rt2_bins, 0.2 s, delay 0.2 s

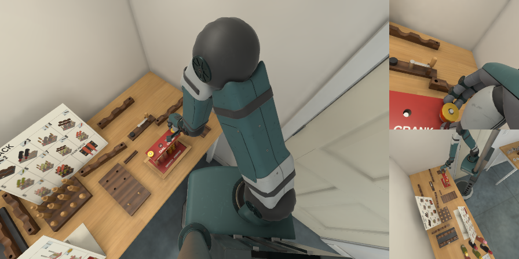R 355 299 196, -9 18 -98, 89 45 0, 24, tips 9 27 124, 25 65 126, 7 66 125. Base. Head 4 64. Camera 2 177 929, 44 3 -90, 6 -100 0

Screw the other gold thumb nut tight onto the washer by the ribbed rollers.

0 129 127 128 128 128 128 163 128 129 127 128 128 128 128 128 127 128 128 128 128 128
